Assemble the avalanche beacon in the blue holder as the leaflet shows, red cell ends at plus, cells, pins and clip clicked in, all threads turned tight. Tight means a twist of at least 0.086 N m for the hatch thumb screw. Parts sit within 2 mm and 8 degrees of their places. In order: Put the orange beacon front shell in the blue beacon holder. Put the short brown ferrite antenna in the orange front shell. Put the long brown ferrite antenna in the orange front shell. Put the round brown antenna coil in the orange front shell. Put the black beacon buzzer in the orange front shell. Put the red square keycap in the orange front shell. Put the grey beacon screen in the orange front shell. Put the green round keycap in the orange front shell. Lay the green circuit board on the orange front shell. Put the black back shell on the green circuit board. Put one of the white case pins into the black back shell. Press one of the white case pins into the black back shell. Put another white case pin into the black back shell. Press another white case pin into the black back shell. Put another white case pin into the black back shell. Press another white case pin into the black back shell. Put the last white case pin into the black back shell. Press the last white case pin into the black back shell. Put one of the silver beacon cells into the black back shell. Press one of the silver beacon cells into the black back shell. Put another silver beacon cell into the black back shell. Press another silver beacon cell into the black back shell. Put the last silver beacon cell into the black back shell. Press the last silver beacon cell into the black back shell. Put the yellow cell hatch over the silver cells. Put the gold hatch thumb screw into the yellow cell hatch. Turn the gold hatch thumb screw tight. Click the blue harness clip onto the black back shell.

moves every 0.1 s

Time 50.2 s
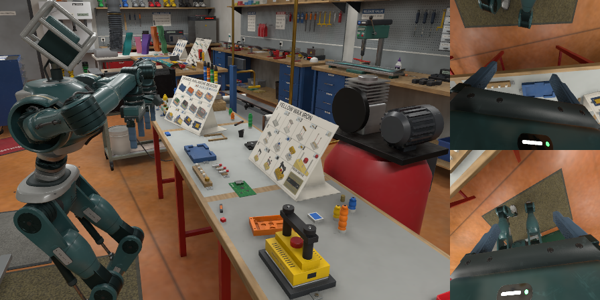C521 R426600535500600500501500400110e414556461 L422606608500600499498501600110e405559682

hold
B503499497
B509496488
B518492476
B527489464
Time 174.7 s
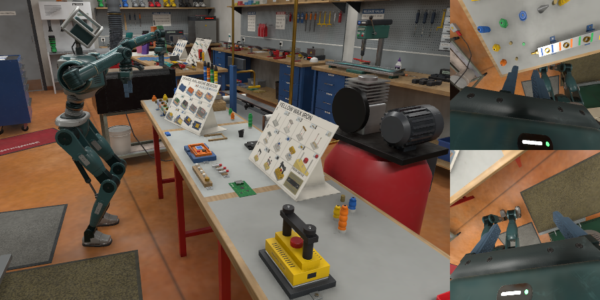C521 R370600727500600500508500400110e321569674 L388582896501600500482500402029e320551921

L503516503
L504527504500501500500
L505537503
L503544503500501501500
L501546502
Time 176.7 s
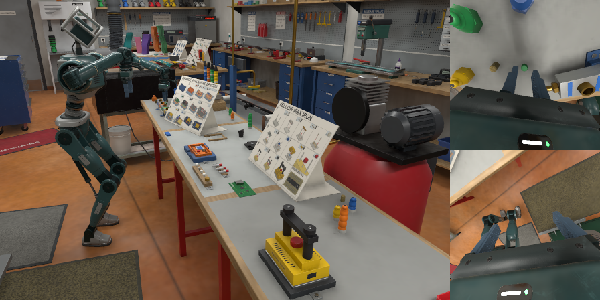C521 R370600727500600500508500400110e321569674 L390647898500600500481500402029e322574925

L500502500
L500504501
L500508501
L500511500e501500499
L500509500
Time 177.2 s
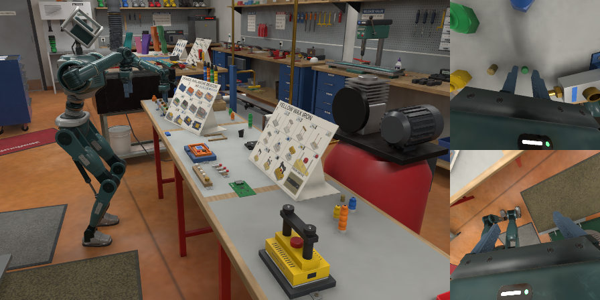C521 R370600727500600500508500400110e321569674 L390651899500600500481500402029e323575925

L500505500
L500503500
hold
hold
L500500500500500499471
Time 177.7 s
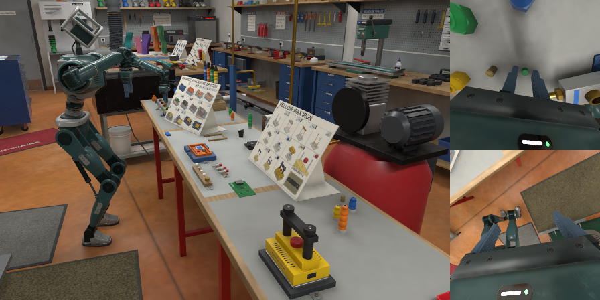C521 R370600727500600500508500400110e321569674 L390652899500600500481500402029e323575925

hold
hold
hold
hold
hold
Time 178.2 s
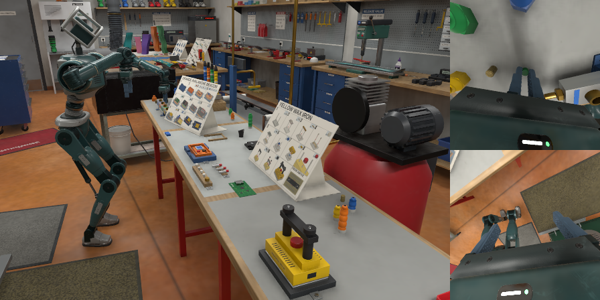C521 R370600727500600500508500400110e321569674 L390652899500600500481500402014e323575925

hold
hold
L500492500
L500483500
L500471499
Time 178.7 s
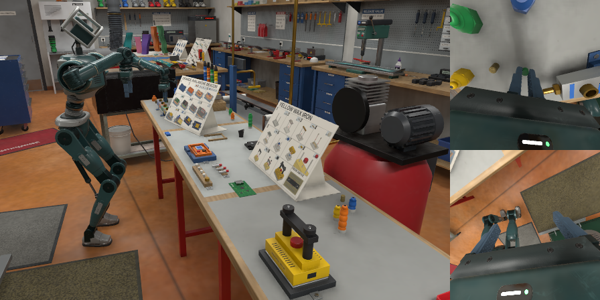C521 R370600727500600500508500400110e321569674 L390646899501600500482500402014e322574925

L500460499
L501451499
L502447498
L502446497e501479496
L503446496
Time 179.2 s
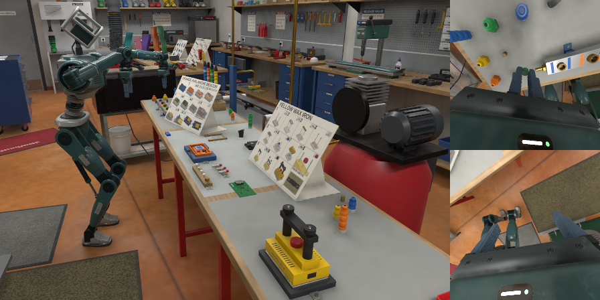C521 R370600727500600500508500400110e321569674 L391618897501600500481500402014e320565926

L504445495
L504446493
L506447490
L508448486501499501500
L511455481
